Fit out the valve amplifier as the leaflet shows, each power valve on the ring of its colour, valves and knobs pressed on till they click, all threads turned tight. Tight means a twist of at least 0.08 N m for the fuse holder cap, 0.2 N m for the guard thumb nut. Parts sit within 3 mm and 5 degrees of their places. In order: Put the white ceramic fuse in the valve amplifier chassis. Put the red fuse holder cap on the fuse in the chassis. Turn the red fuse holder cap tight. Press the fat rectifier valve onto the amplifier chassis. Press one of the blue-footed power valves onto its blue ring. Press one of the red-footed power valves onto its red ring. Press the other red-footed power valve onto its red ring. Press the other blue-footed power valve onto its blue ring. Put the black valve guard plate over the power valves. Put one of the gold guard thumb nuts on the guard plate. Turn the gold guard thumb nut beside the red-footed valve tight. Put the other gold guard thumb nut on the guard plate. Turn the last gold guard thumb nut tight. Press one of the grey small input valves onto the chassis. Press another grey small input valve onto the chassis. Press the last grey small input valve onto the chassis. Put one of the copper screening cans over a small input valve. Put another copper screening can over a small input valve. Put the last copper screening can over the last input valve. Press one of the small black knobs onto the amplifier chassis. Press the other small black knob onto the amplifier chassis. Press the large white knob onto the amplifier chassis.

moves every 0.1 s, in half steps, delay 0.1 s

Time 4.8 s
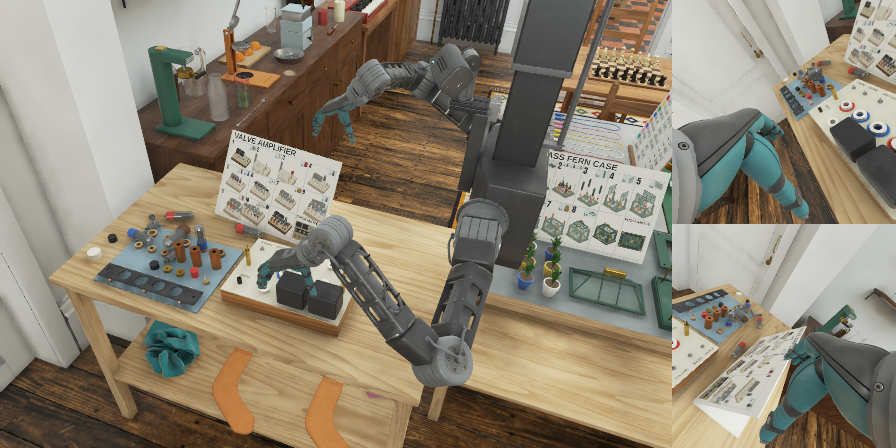C540 R504688584500600500406500533096t515488623i521606624m504606625r487607622e577670647 L480714455499600500594501465096t515512623i521394624m504394625r487393622e562721407

hold
Lm500502500
Li498500500m500519499r500511501
Li496500500m500544485r500542494
Li495500500m502554462r502563467
Lm502539457r503549448
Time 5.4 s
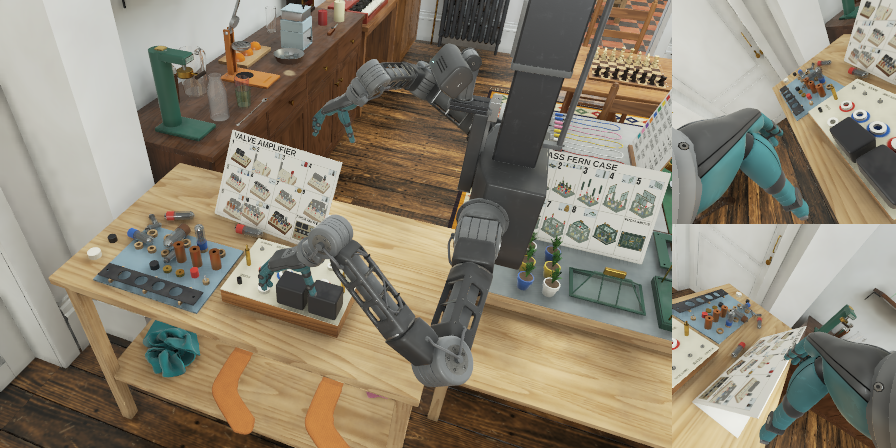C540 R504688584500600500406500533096t515488623i521606624m504606625r487607622e577670647 L480714455499600500594501465091t515512623i519395624m504418622r487412622e562721407

Li498500500m502516471r502521458
Lr501502478
Lm500501494
Lm500500495r500499496
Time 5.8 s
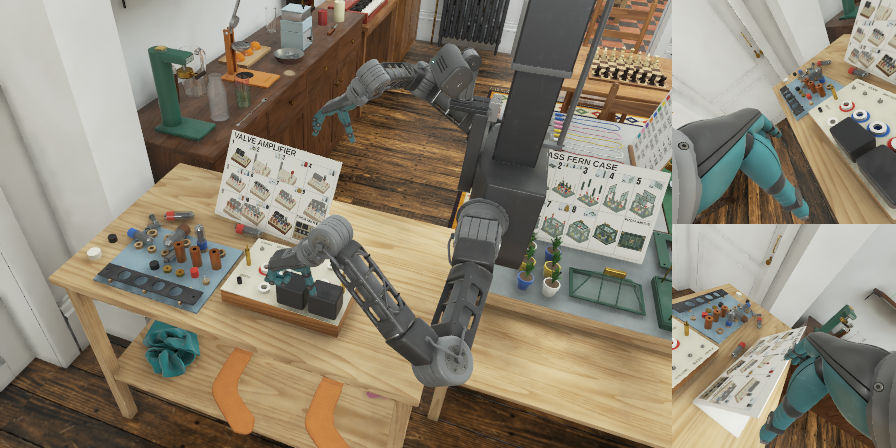C540 R504688584500600500406500533096t515488623i521606624m504606625r487607622e577670647 L480714455499600500594501465071t515512623i515395624m506457579r490460570e562721407

hold
L496502498502500499500
L490506494504500500500
L481510491506500499500e492512507
